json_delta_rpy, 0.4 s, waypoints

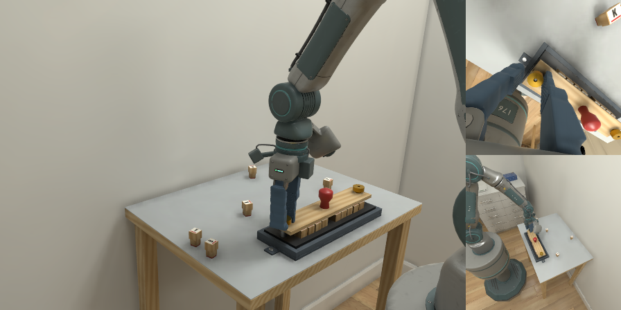R 430 -53 62, 0 0 -100, 25 -97 0, 35. Camera -35 643 494, 63 -70 -34, -74 -67 2

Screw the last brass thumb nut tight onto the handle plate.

{"arm": {"position": {"x": 7.0, "y": -0.5, "z": -0.1}, "rotation": {"roll": 0.1, "pitch": 0.1, "yaw": 26.2}}}
